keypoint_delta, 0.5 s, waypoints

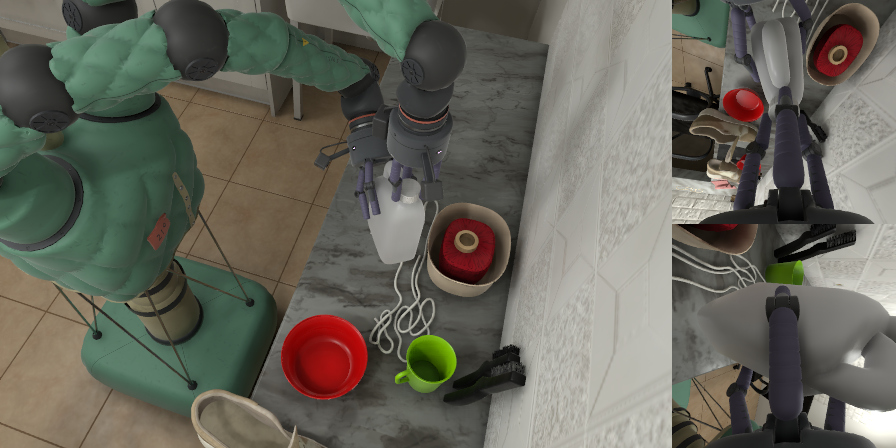R 89 757 521, 21 50 -84, 58 -75 -30, 91. L 113 636 485, 1 100 -1, 83 0 55, 35. Camera 942, 0 84 55, 100 0 0

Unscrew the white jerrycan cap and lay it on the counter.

R500500500522470489477527512 L554474520494499490501499516
